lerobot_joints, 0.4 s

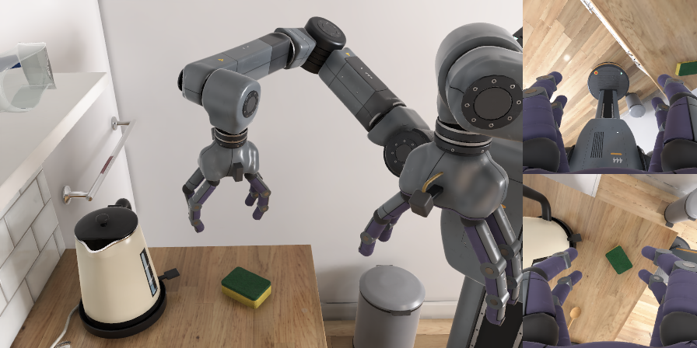R joints 21 121 -11 112 -68 94 36, 433 -449 1109, -2 -18 -98, -92 38 -5, 104, tips 22 -61 176, 22 61 176, -22 61 176, -22 -61 176. L joints 139 29 -106 92 -47 98 -29, 453 -8 1239, 0 0 -100, 0 -100 0, 151, tips 22 88 176, 22 -88 176, -22 -88 176, -22 88 176. Torso joints 572. Camera 935 163 1647, -61 -62 -50, -70 71 -2
{"right_j1.pos": 21.5, "right_j2.pos": 120.9, "right_j3.pos": -10.7, "right_j4.pos": 112.0, "right_j5.pos": -68.3, "right_j6.pos": 94.5, "right_j7.pos": 35.8, "right_grip.pos": 68, "right_thumb_x.pos": 22.1, "right_thumb_y.pos": -61.4, "right_thumb_z.pos": 176.3, "right_index_x.pos": 22.1, "right_index_y.pos": 61.3, "right_index_z.pos": 176.2, "right_middle_x.pos": -22.1, "right_middle_y.pos": 61.3, "right_middle_z.pos": 176.2, "right_ring_x.pos": -22.1, "right_ring_y.pos": -61.3, "right_ring_z.pos": 176.2, "left_j1.pos": 139.1, "left_j2.pos": 28.8, "left_j3.pos": -105.7, "left_j4.pos": 92.5, "left_j5.pos": -47.4, "left_j6.pos": 98.4, "left_j7.pos": -29.1, "left_grip.pos": 100, "left_thumb_x.pos": 22.1, "left_thumb_y.pos": 87.6, "left_thumb_z.pos": 175.9, "left_index_x.pos": 22.1, "left_index_y.pos": -87.6, "left_index_z.pos": 175.9, "left_middle_x.pos": -22.1, "left_middle_y.pos": -87.6, "left_middle_z.pos": 175.9, "left_ring_x.pos": -22.1, "left_ring_y.pos": 87.7, "left_ring_z.pos": 175.9, "t1.pos": 572.0}

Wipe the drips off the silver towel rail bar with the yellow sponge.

{"right_j1.pos": 20.6, "right_j2.pos": 117.6, "right_j3.pos": -12.1, "right_j4.pos": 119.3, "right_j5.pos": -74.0, "right_j6.pos": 90.2, "right_j7.pos": 26.8, "right_grip.pos": 68, "right_thumb_x.pos": 22.1, "right_thumb_y.pos": -60.9, "right_thumb_z.pos": 176.3, "right_index_x.pos": 22.1, "right_index_y.pos": 61.7, "right_index_z.pos": 176.2, "right_middle_x.pos": -22.1, "right_middle_y.pos": 61.7, "right_middle_z.pos": 176.2, "right_ring_x.pos": -22.1, "right_ring_y.pos": -61.7, "right_ring_z.pos": 176.2, "left_j1.pos": 139.1, "left_j2.pos": 28.8, "left_j3.pos": -105.6, "left_j4.pos": 92.5, "left_j5.pos": -47.4, "left_j6.pos": 98.4, "left_j7.pos": -29.1, "left_grip.pos": 100, "left_thumb_x.pos": 22.1, "left_thumb_y.pos": 87.6, "left_thumb_z.pos": 175.9, "left_index_x.pos": 22.1, "left_index_y.pos": -87.6, "left_index_z.pos": 175.9, "left_middle_x.pos": -22.1, "left_middle_y.pos": -87.6, "left_middle_z.pos": 175.9, "left_ring_x.pos": -22.1, "left_ring_y.pos": 87.7, "left_ring_z.pos": 175.9, "t1.pos": 572.0}
